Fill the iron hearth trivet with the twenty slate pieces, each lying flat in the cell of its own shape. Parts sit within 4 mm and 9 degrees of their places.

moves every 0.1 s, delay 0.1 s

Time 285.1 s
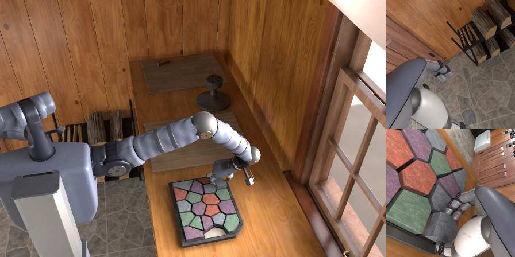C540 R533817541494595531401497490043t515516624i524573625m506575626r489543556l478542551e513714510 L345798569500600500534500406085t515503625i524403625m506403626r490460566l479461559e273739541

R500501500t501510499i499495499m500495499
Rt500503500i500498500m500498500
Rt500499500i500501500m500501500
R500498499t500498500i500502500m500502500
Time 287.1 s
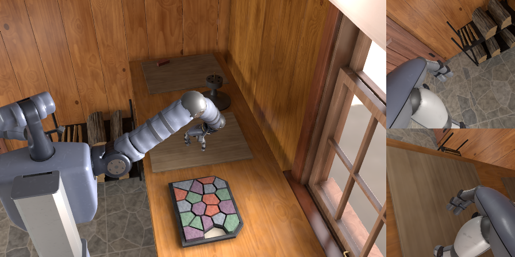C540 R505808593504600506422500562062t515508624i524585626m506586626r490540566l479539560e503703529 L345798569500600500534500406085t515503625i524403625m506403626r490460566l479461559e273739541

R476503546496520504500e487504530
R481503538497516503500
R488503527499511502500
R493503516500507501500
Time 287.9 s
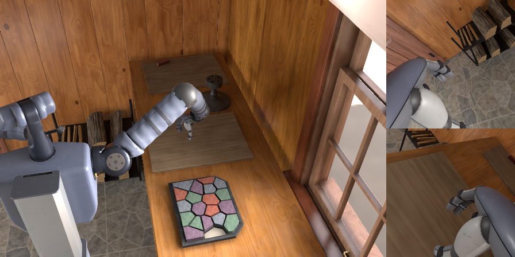C540 R495810612500600500441500581062t515508624i524585626m506586626r490540566l479539560e497705542 L345798569500600500534500406085t515503625i524403625m506403626r490460566l479461559e273739541

hold
hold
R501500500
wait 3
B501500500
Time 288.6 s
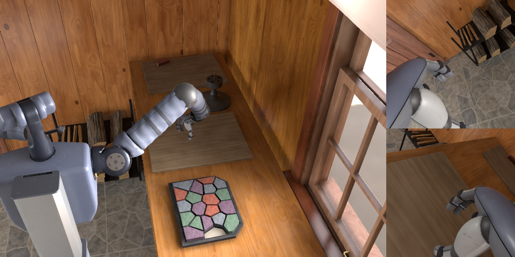C540 R496810612500600500441500581062t515508624i524585626m506586626r490540566l479539560e497706542 L345798569500600500534500406085t515503625i524403625m506403626r490460566l479461559e273739541

B505500500
B512500500
B520500500
B526500500
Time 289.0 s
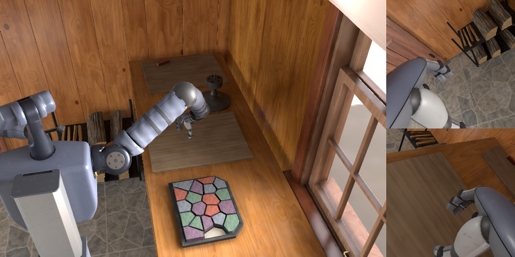C540 R495810616500600500441500581062t515508624i524585626m506586626r490540566l479539560e496706547 L344798573500600500534500406085t515503625i524403625m506403626r490460566l479461559e272739545

B532500500
B538500500
R500500500 B544500500
B549500500
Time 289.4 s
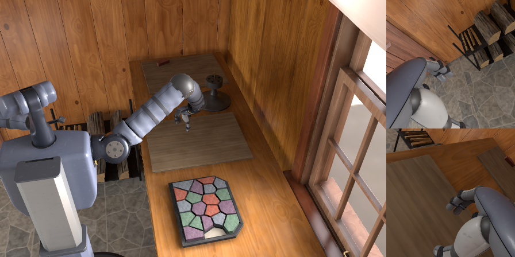C540 R492810632500600500441500581062t515508624i524585626m506586626r490540566l479539560e493706562 L341798589500600500534500406085t515503625i524403625m506403626r490460566l479461559e269739561

B554500500
B558500500
B562500499
B565500499
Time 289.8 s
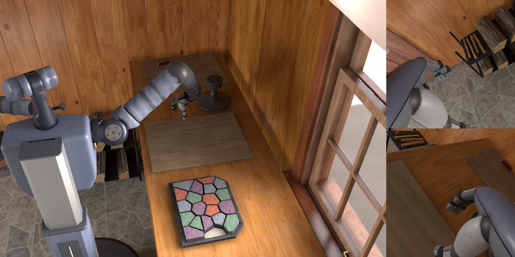C540 R487810657500600500441500581062t515508624i524585626m506586626r490540566l479539560e488706587 L336798614500600500534500406085t515503625i524403625m506403626r490460566l479461559e264739586

B568500500
B570500500
B571500500
B572500500
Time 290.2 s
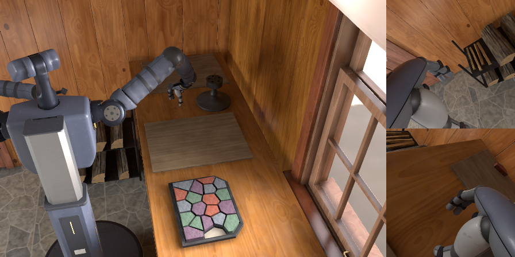C540 R481810687500600500441500581062t515508624i524585626m506586626r490540566l479539560e482706617 L330798644500600500533500406085t515503625i524403625m506403626r490460566l479461559e258739616

B572500500
B572500500
B571500500
B569500500
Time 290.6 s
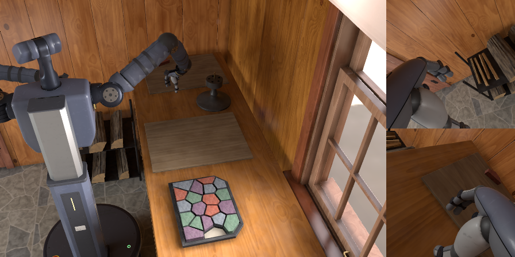C540 R475810718500600500441500581062t515508624i524585626m506586626r490540566l479539560e476706648 L324798675500600500533500406085t515503625i524403625m506403626r490460566l479461559e252739647

B567500499
B564500499
B561500500
B557500500
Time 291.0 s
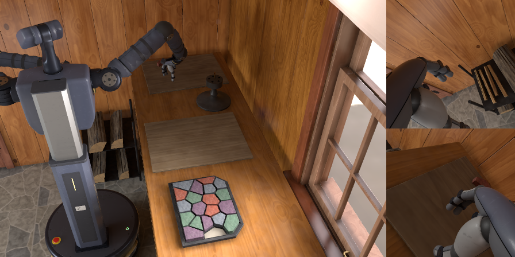C540 R469811745500600500441500581062t515508624i524585626m506586626r490540566l479539560e471706675 L318798703500600500533500406085t515503625i524403625m506403626r490460566l479461559e247739675

B552500500
B547500500
B542500500
B536500500
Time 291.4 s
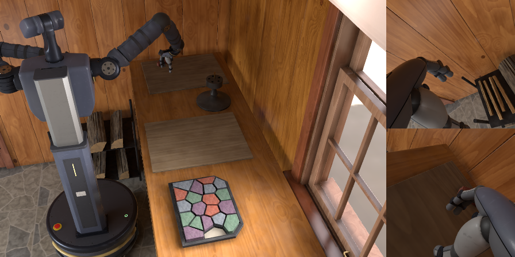C540 R466811764500600499441500581062t515508624i524585626m506586626r490540566l479539560e468706692 L314798721500600500533500406085t515503625i524403625m506403626r490460566l479461559e243739691

B530500500
B524500500
B517500500
B511500500
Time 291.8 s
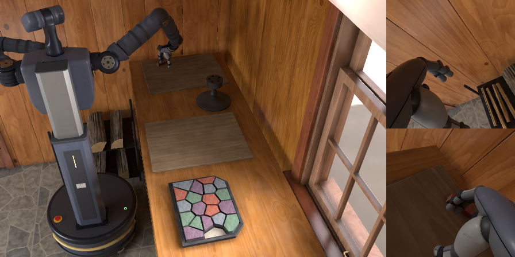C540 R463811777500600499441500581062t515508624i524585626m506586626r490540566l479539560e465706707 L312798734500600500533500406085t515503625i524403625m506403626r490460566l479461559e240739706

hold
hold
hold
R498498506
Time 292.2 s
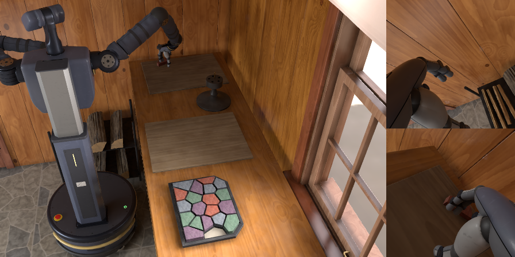C540 R463810778500600500441500581062t515508624i524585626m506586626r490540566l479539560e464706708 L312798735500600500533500406085t515503625i524403625m506403626r490460566l479461559e240739707

R495498516
R492500531
R489502542
R489505542
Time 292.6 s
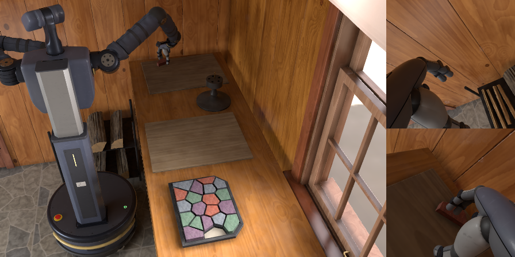C540 R461810787500600499441500581062t515508624i524585626m506586626r490540566l479539560e462707713 L312798735500600500533500406085t515503625i524403625m506403626r490460566l479461559e240739707

R490506536501500500500
R493506526
R496505515
R498502507
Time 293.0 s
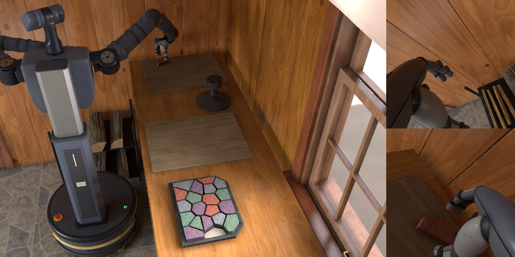C540 R457813802500600500441500581062t515508624i524585626m506586626r490540566l479539560e454716726 L312798735500600500533500406085t515503625i524403625m506403626r490460566l479461559e240739707

hold
hold
R500500499
hold
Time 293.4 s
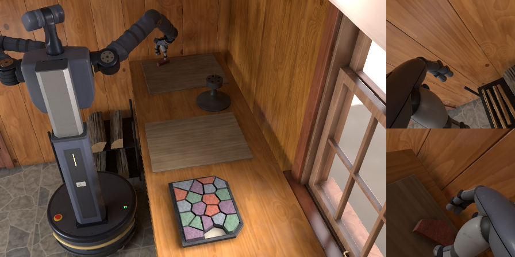C540 R457813802500600500441500581062t515508624i524585626m506586626r490540566l479539560e454716726 L312798735500600500533500406085t515503625i524403625m506403626r490460566l479461559e240739707

hold
hold
R500500501
hold
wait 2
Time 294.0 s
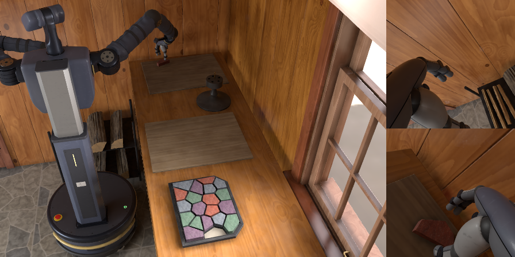C540 R457813803500600500441500581062t515508624i524585626m506586626r490540566l479539560e454716726 L312798735500600500533500406085t515503625i524403625m506403626r490460566l479461559e240739707

R500506501t500505500i500496500m501495500
R501513502500499499500
R502517502i500496500m500494500
R501515502t500504500i500495500m500494500
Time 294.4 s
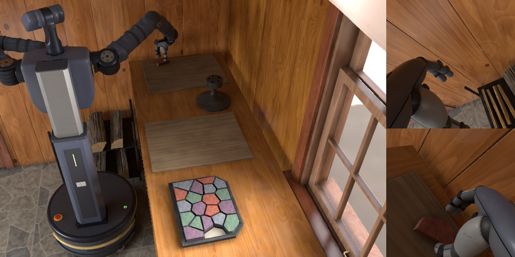C540 R457818803500600500441500580054t515513624i523581626m506581626r490540566l479539560e454720728 L312798735500600500533500406085t515503625i524403625m506403626r490460566l479461559e240739707

R500512500t500504500i500495500m500494499
R500508500t500504500i500495500m500494499
Rt500504500i500494500m500494500
Rt500504500i500494500m500495500
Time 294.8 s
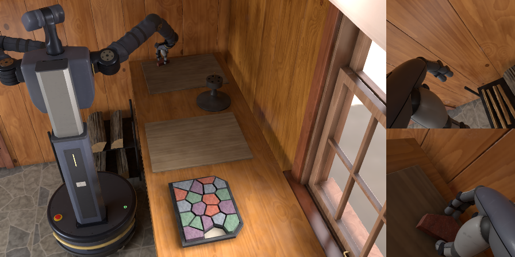C540 R457822803501600500441500580042t515517624i523575626m506573625r490540566l479539560e454723729 L312798735500600500533500406085t515503625i524403625m506403626r490460566l479461559e240739707

Rt500504500i500494500m500501500
Rt500499500i500494500
Rt500499500i500497500
Rt500506499i500497499m500496499l500500499
